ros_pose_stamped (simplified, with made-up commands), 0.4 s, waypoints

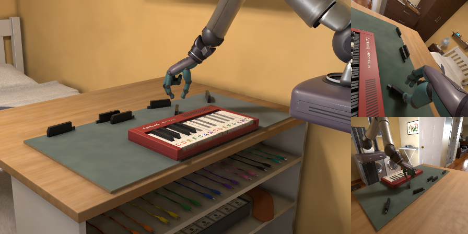R 628 56 88, 0 0 -100, 71 70 0, 22, tips 15 28 124, 24 65 125, 6 65 125, -10 40 66, -22 39 60. Base. Camera -355 1107 496, 65 -69 -32, -72 -69 3
pose: {position: {x: 0.6275, y: 0.0556, z: 0.0883}, orientation: {x: -0.386, y: -0.922, z: -0.001, w: 0.002}}
gripper: {position: 0.0219}
thumb: {thumb_x: 0.0150, thumb_y: 0.0284, thumb_z: 0.1243}
index: {index_x: 0.0238, index_y: 0.0655, index_z: 0.1250}
middle: {middle_x: 0.0063, middle_y: 0.0653, middle_z: 0.1252}
ring: {ring_x: -0.0098, ring_y: 0.0400, ring_z: 0.0657}
little: {little_x: -0.0217, little_y: 0.0388, little_z: 0.0596}
base: {forward: 0.0000, left: 0.0000, turn_left: 0.000}

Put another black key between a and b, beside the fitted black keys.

pose: {position: {x: 0.6379, y: 0.0471, z: 0.0729}, orientation: {x: -0.412, y: -0.911, z: 0.000, w: 0.002}}
gripper: {position: 0.0224}
thumb: {thumb_x: 0.0150, thumb_y: 0.0290, thumb_z: 0.1249}
index: {index_x: 0.0237, index_y: 0.0657, index_z: 0.1249}
middle: {middle_x: 0.0062, middle_y: 0.0659, middle_z: 0.1257}
ring: {ring_x: -0.0099, ring_y: 0.0400, ring_z: 0.0658}
little: {little_x: -0.0215, little_y: 0.0388, little_z: 0.0597}
